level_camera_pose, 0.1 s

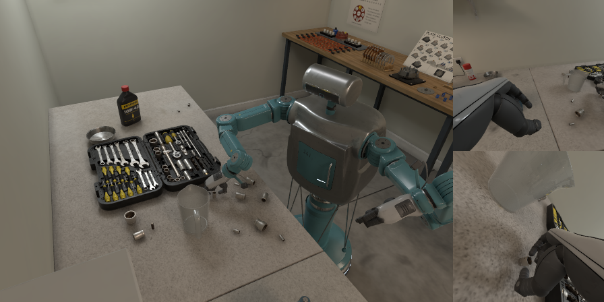R -46 946 1026, -4 96 26, -98 1 -18, 18, tips 17 24 106, 17 70 108, 6 44 74. L 391 664 634, -36 79 50, 81 0 59, 17, tips 15 -24 124, 15 -70 126, 7 -43 74. Base. Camera 1807, 0 57 82, 100 -1 0
R489736507496596526402501482018t500500500i500500500m500500500 L598666409464579550581500559017t500500500i500500500m500500500 B500500500

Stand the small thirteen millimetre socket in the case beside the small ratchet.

R488736506496596526402501482015t500503500i500497500m501500500 L598666409464579550581500559016i500501500
